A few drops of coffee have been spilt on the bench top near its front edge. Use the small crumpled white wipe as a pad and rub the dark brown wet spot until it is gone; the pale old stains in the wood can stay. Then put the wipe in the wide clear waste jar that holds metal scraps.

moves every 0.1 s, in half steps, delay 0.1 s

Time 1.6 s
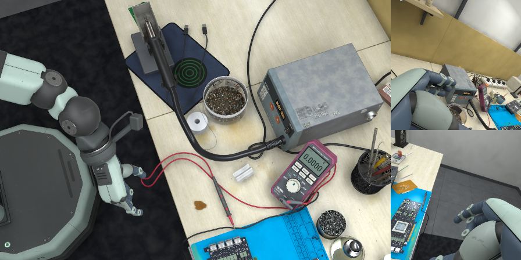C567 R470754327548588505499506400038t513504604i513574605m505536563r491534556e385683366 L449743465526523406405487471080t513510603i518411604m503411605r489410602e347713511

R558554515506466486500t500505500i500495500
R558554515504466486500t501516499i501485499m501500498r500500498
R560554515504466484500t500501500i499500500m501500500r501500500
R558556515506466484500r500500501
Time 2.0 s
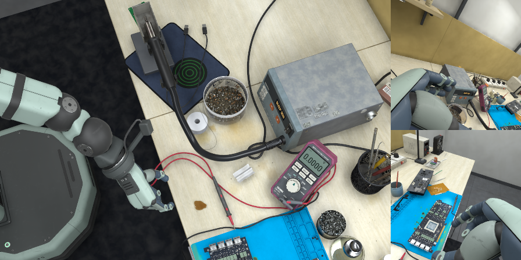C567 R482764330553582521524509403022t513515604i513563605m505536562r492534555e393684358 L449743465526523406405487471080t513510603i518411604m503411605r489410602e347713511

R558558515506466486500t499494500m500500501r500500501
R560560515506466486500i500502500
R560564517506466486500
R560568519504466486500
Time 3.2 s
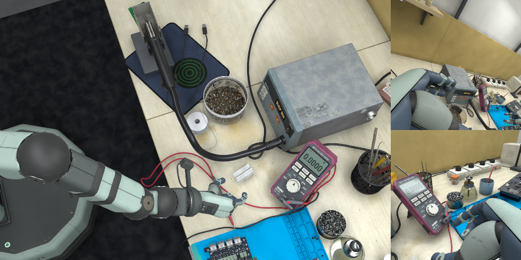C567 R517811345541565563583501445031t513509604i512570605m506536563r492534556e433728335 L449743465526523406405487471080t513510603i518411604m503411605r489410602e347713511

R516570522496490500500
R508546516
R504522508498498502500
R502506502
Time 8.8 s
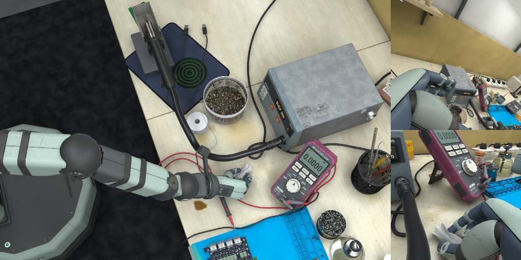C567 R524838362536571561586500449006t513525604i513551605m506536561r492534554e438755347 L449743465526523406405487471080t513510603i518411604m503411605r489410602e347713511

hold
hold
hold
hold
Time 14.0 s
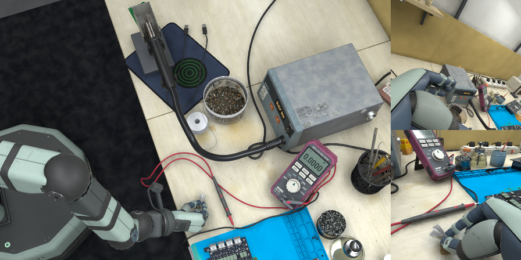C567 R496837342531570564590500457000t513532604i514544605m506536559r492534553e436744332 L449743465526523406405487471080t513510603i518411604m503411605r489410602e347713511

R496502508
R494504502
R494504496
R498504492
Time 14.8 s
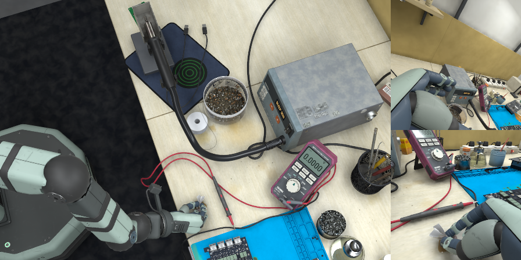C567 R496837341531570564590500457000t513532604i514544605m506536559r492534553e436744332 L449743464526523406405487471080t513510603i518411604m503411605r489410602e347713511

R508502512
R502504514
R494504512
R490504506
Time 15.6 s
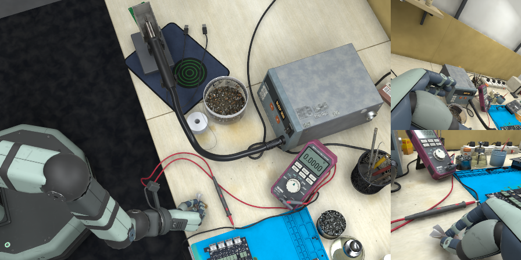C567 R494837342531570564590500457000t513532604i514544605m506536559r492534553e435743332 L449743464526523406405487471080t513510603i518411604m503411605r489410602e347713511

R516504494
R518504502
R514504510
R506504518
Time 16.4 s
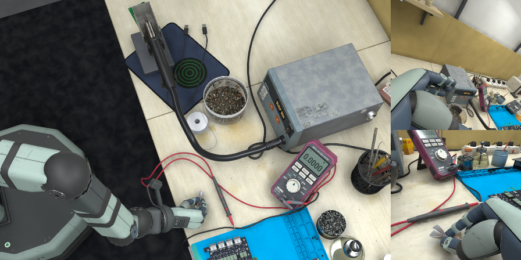C567 R495837344531570564590500457000t513532604i514544605m506536559r492534553e436743333 L449743465526523406405487471080t513510603i518411604m503411605r489410602e347713511

R496504484
R504504484
R514504488
R520504494
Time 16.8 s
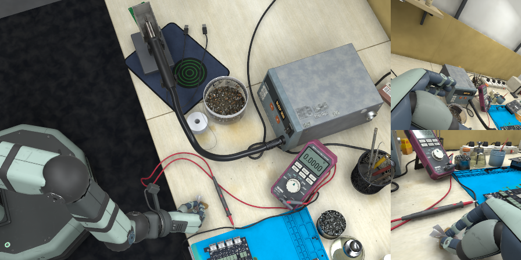C567 R494837341531570564590500457000t513532604i514544605m506536559r492534553e435743331 L449743464526523406405487471080t513510603i518411604m503411605r489410602e347713511

R522504504
R516504514
R506502518
R496502518
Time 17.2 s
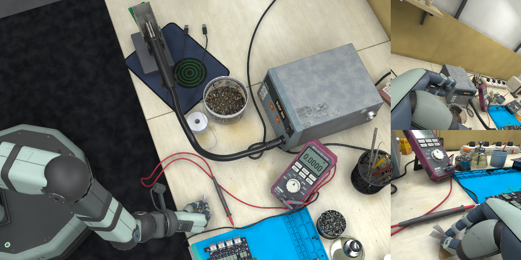C567 R498837342531570564590500457000t513532604i514544605m506536559r492534553e436744332 L449743465526523406405487471080t513510603i518411604m503411605r489410602e347713511

R490502514
R484504510
R482504504e500490508
R484504498e500494504
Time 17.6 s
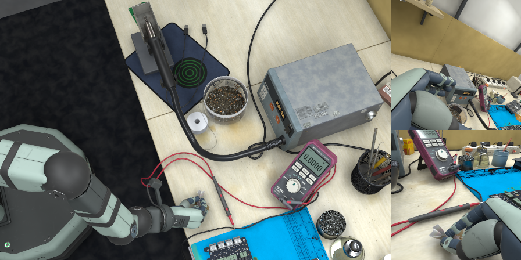C567 R495837344531570564590500457000t513532604i514544605m506536559r492534553e436743333 L449743465526523406405487471080t513510603i518411604m503411605r489410602e347713511

R492502498e498492498
R498504498
hold
hold
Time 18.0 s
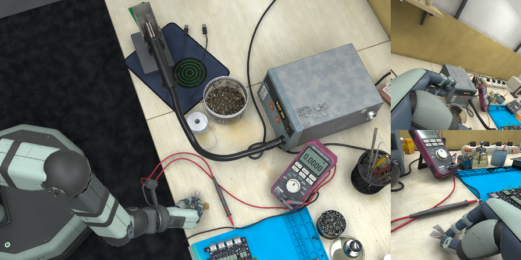C567 R493837344531570564590500457000t513532604i514544605m506536559r492534553e436742334 L449743464526523406405487471080t513510603i518411604m503411605r489410602e347713511

R500504494
R498506488
R504506484
R510504486
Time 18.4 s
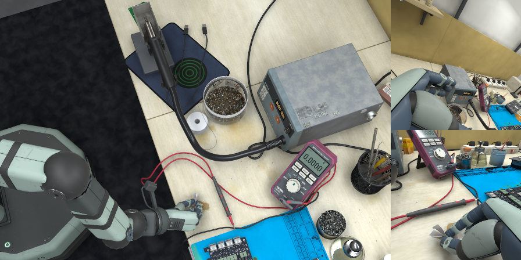C567 R493838342531570564590500457000t513532604i514544605m506536559r492534553e436743333 L449743465526523406405487471080t513510603i518411604m503411605r489410602e347713511

R516502488
R520502492
R522504496
R522504500
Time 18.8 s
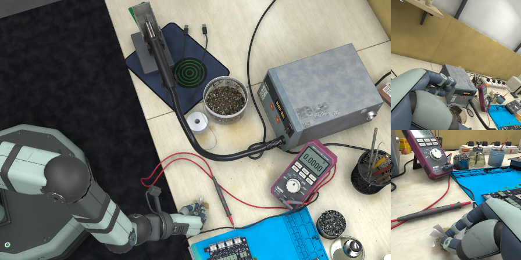C567 R496837340531570564590500457000t513532604i514544605m506536559r492534553e436744332 L449743464526523406405487471080t513510603i518411604m503411605r489410602e347713511

R518504506
R514504510
R508502512
R502502516
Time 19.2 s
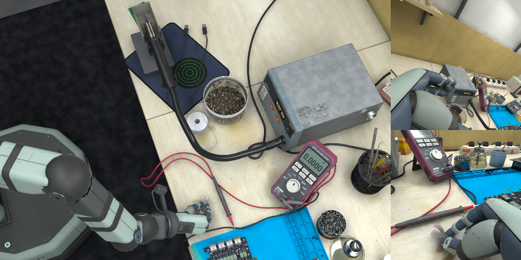C567 R499838341531570564590500457000t513532604i514544605m506536559r492534553e436745332 L449743465526523406405487471080t513510603i518411604m503411605r489410602e347713511

R496502516
R490504516
R486504512
R484504510
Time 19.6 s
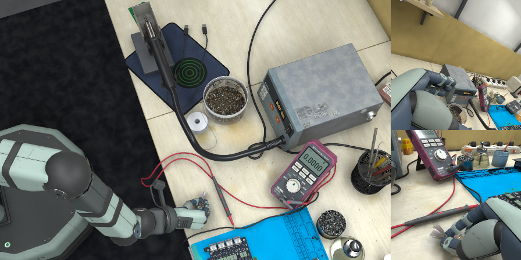C567 R497838344531570564590500457000t513532604i514544605m506536559r492534553e436744334 L449743465526523406405487471080t513510603i518411604m503411605r489410602e347713511

R482502504
R484502500
R488504494
R492504490
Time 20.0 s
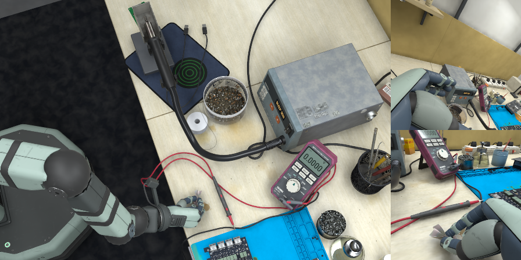C567 R493837345531570564590500457000t513532604i514544605m506536559r492534553e436743334 L449743465526523406405487471080t513510603i518411604m503411605r489410602e347713511

R498504486
R504504486
R510504486
R516504488
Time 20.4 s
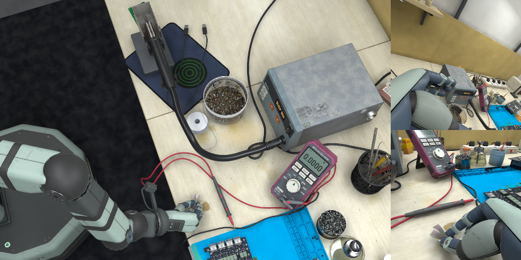C567 R493837342531570564590500457000t513532604i514544605m506536559r492534553e436743332 L449743465526523406405487471080t513510603i518411604m503411605r489410602e347713511

R520504492
R522504496
R522502500
R518502506
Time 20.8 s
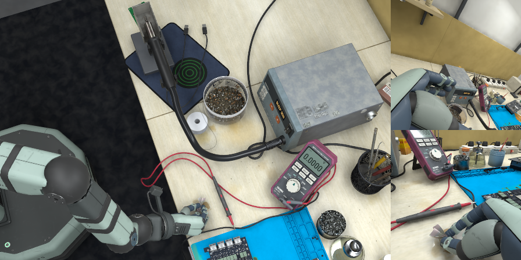C567 R496838340531570564590500457000t513532604i514544605m506536559r492534553e436744331 L449743465526523406405487471080t513510603i518411604m503411605r489410602e347713511

R512504512
R506504516
R498504518
R492502516
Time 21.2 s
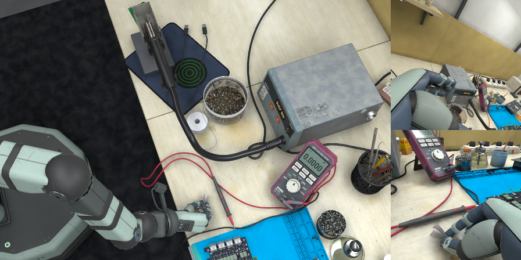C567 R498838342531570564590500457000t513532604i514544605m506536559r492534553e436745333 L449743465526523406405487471080t513510603i518411604m503411605r489410602e347713511

R486504512
R484502508
R484504500
R488504492
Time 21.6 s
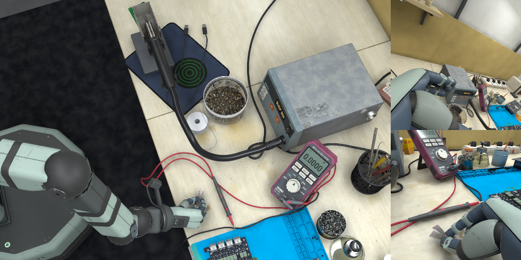C567 R495837344531570564590500457000t513532604i514544605m506536559r492534553e436743334 L449743465526523406405487471080t513510603i518411604m503411605r489410602e347713511

R496504486
R502504484
R510504486
R516504490
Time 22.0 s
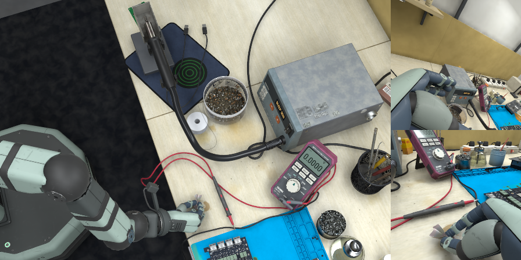C567 R494838341531570564590500457000t513532604i514544605m506536559r492534553e436744332 L449743465526523406405487471080t513510603i518411604m503411605r489410602e347713511

R520502498
R518502508
R510504516
R502504518
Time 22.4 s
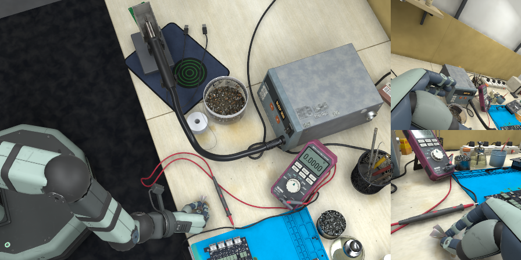C567 R497838342531570564590500457000t513532604i514544605m506536559r492534553e436744332 L449743465526523406405487471080t513510603i518411604m503411605r489410602e347713511

R494502514
R488502508
R488504498
R492504492
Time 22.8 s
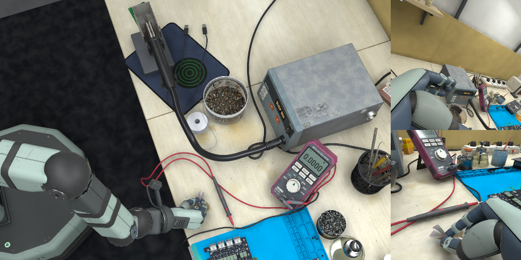C567 R495837344531570564590500457000t513532604i514544605m506536559r492534553e436743333 L449743465526523406405487471080t513510603i518411604m503411605r489410602e347713511

R496504492
hold
hold
R502504500
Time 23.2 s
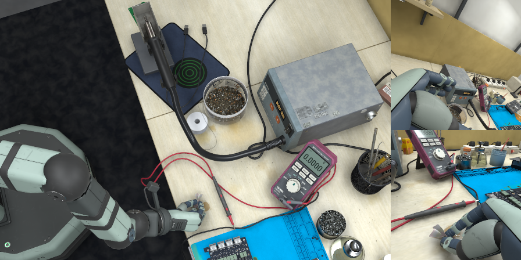C567 R494837342531570564590500457000t513532604i514544605m506536559r492534553e436743332 L449743465526523406405487471080t513510603i518411604m503411605r489410602e347713511

hold
R506504496
R512504492
R516504492
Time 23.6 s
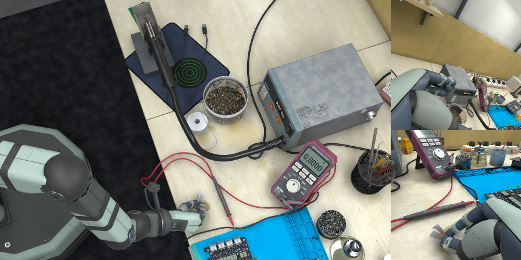C567 R495838341531570564590500457000t513532604i514544605m506536559r492534553e436744332 L449743465526523406405487471080t513510603i518411604m503411605r489410602e347713511

R518504496
R518504500
R516502504
R510502508
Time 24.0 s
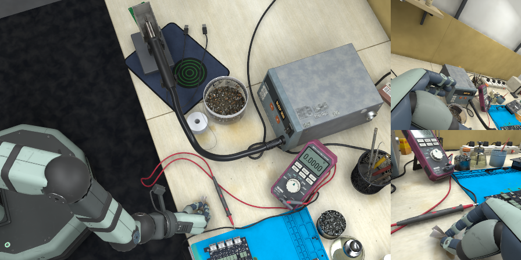C567 R498838341531570564590500457000t513532604i514544605m506536559r492534553e436745332 L449743465526523406405487471080t513510603i518411604m503411605r489410602e347713511

R506504512
R502504508
R496504504
R494502498
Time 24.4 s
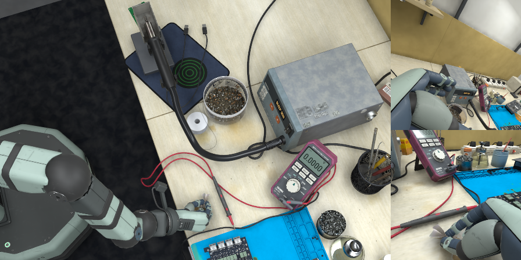C567 R498838342531570564590500457000t513532604i514544605m506536559r492534553e436745333 L449743465526523406405487471080t513510603i518411604m503411605r489410602e347713511

R494504494
R500504490
R506504488
R512504490
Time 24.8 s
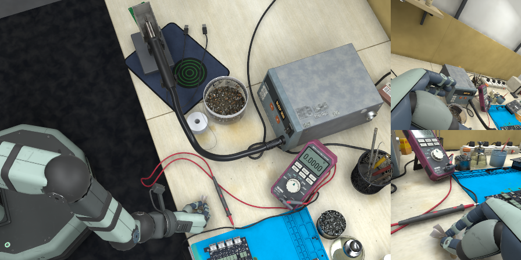C567 R497838341531570564590500457000t513532604i514544605m506536559r492534553e436744332 L449743465526523406405487471080t513510603i518411604m503411605r489410602e347713511

R514504494
R516502502
R514504508
R508504514
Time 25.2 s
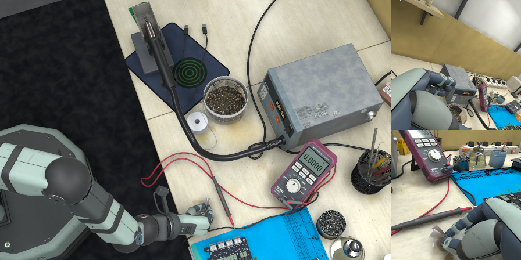C567 R500838340531570564590500457000t513532604i514544605m506536559r492534553e436745331 L449743464526523406405487471080t513510603i518411604m503411605r489410602e347713511

R500504514
R494502512
R490502506
R488504498
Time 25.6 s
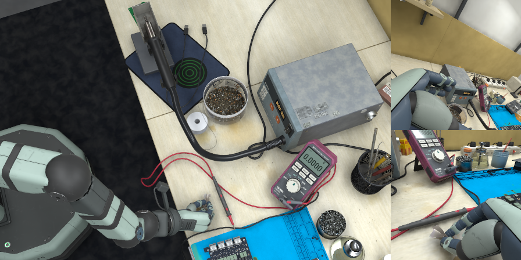C567 R499837342531570564590500457000t513532604i514544605m506536559r492534553e436745333 L449743465526523406405487471080t513510603i518411604m503411605r489410602e347713511

R492504492
R498504486
R504504486
R510504490
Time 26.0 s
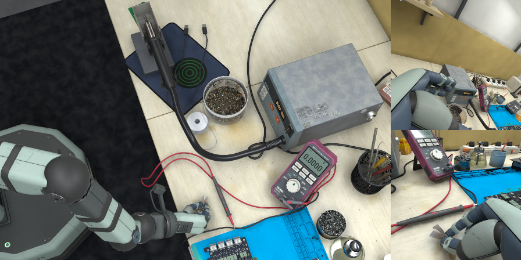C567 R498838340531570564590500457000t513532604i514544605m506536559r492534553e436745332 L449743465526523406405487471080t513510603i518411604m503411605r489410602e347713511

R514504494
R516504502
R514504510
R508502516e502492516
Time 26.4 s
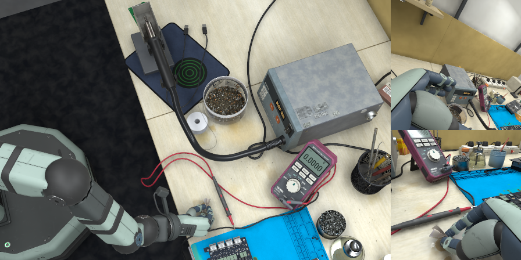C567 R500838339531570564590500457000t513532604i514544605m506536559r492534553e435746331 L449743464526523406405487471080t513510603i518411604m503411605r489410602e347713511

R498502516
R492502512
R490504506
R488504498
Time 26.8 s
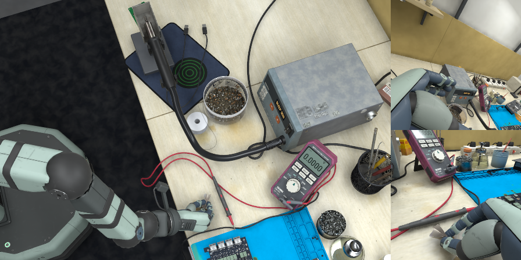C567 R499837342531570564590500457000t513532604i514544605m506536559r492534553e436745333 L449743465526523406405487471080t513510603i518411604m503411605r489410602e347713511

R492504494
R498504490
R504504488
R508504492
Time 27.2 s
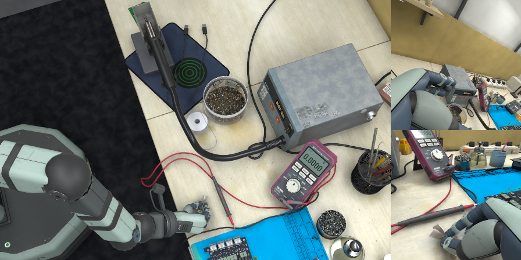C567 R498838341531570564590500457000t513532604i514544605m506536559r492534553e436745333 L449743465526523406405487471080t513510603i518411604m503411605r489410602e347713511

R512504496
R514504504
R512504508
R506502514
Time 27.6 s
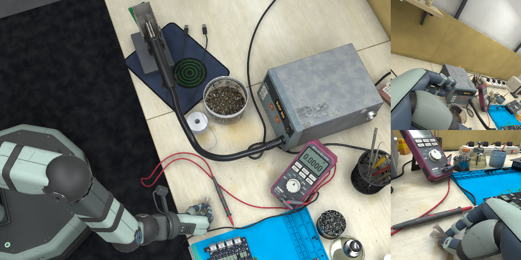C567 R499838340531570564590500457000t513532604i514544605m506536559r492534553e436745332 L449743464526523406405487471080t513510603i518411604m503411605r489410602e347713511

R500502514
R494504510
R490504506
R490504500
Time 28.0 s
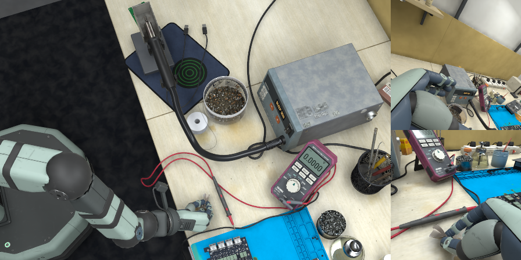C567 R499838342531570564590500457000t513532604i514544605m506536559r492534553e436745333 L449743465526523406405487471080t513510603i518411604m503411605r489410602e347713511

R492504496
hold
R502502498
hold
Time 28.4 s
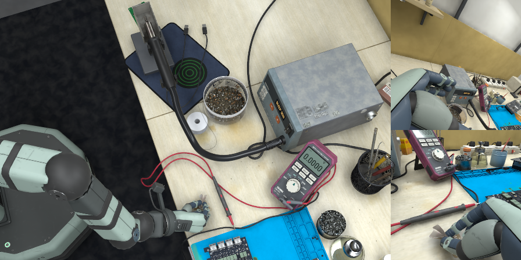C567 R497838342531570564590500457000t513532604i514544605m506536559r492534553e436744333 L449743464526523406405487471080t513510603i518411604m503411605r489410602e347713511

hold
R502504494
R502504486
R506504486
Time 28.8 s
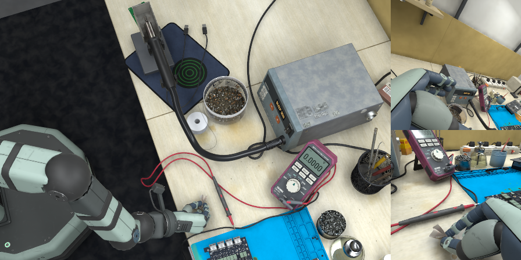C567 R497838341531570564590500457000t513532604i514544605m506536559r492534553e436744333 L449743465526523406405487471080t513510603i518411604m503411605r489410602e347713511

R512504490
R514504498
R512504502
R506504504
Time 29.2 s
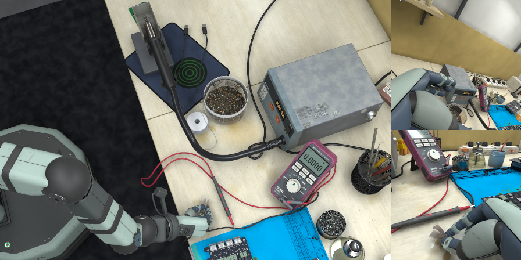C567 R499838339531570564590500457000t513532604i514544605m506536559r492534553e436745331 L449743464526523406405487471080t513510603i518411604m503411605r489410602e347713511

R502504504
R496502504
R492502500
R494504494
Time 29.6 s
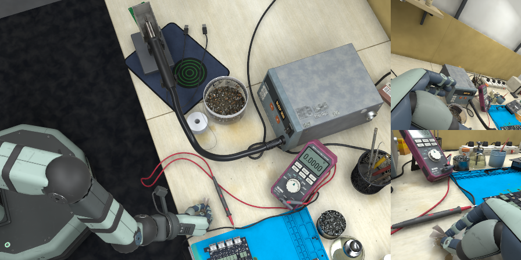C567 R499837340531570564590500457000t513532604i514544605m506536559r492534553e436745332 L449743464526523406405487471080t513510603i518411604m503411605r489410602e347713511

R498504490
R504504490
R508504494
R506504500
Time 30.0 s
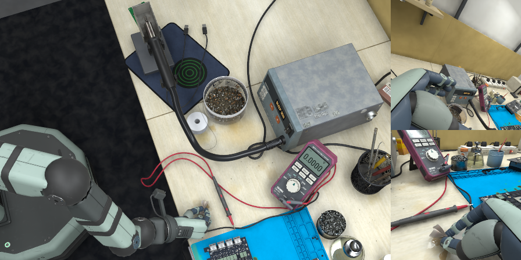C567 R498838338531570564590500457000t513532604i514544605m506536559r492534553e435745331 L449743464526523406405487471080t513510603i518411604m503411605r489410602e347713511

R504502506
R500502512
R494504514
R488504510
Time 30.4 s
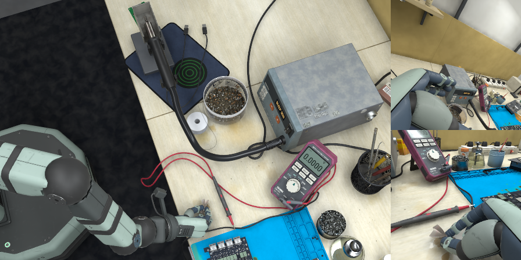C567 R498837339531570564590500457000t513532604i514544605m506536559r492534553e436745331 L449743465526523406405487471080t513510603i518411604m503411605r489410602e347713511

R486504504
R484504498
R488502494
R494502492
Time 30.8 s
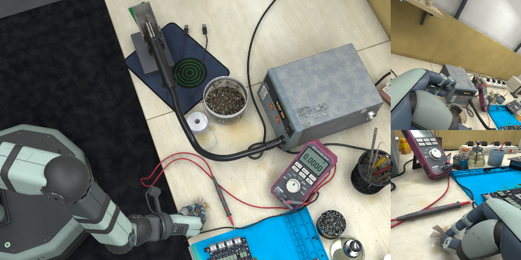C567 R495838339531570564590500457000t513532604i514544605m506536559r492534553e435744331 L449743465526523406405487471080t513510603i518411604m503411605r489410602e347713511

R500504494
R504504500
R504504504
R504502510
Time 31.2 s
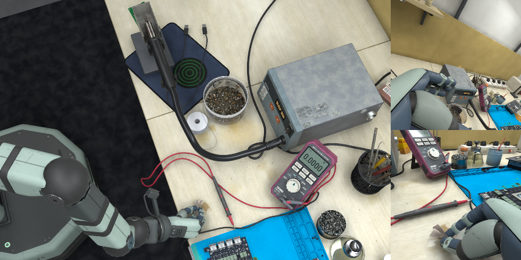C567 R494838338531570564590500457000t513532604i514544605m506536559r492534553e435744331 L449743464526523406405487471080t513510603i518411604m503411605r489410602e347713511

R500504512
R494504512
R490504508
R490502500
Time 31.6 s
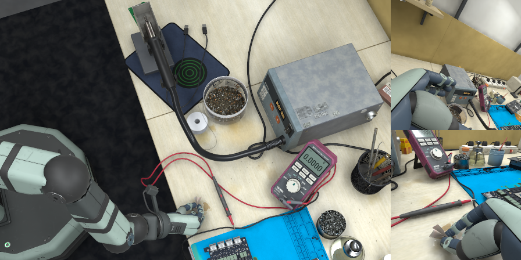C567 R493838341531570564590500457000t513532604i514544605m506536559r492534553e435744332 L449743465526523406405487471080t513510603i518411604m503411605r489410602e347713511

R492502496
R498504492
R504504490
R508504494
